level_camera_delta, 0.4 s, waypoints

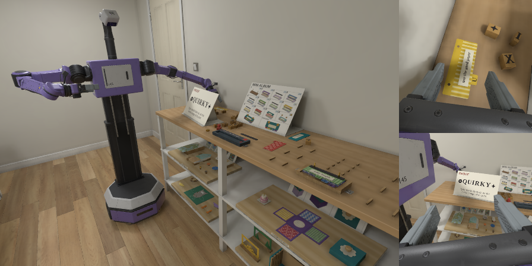R -616 178 1276, 73 7 68, 68 -23 -70, 94. L 139 441 1955, 42 72 -55, -80 0 -61, 72. Base. Camera 505, -2 35 94, 100 5 0

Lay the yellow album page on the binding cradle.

R500500500 L529543471499502500495 B500500500
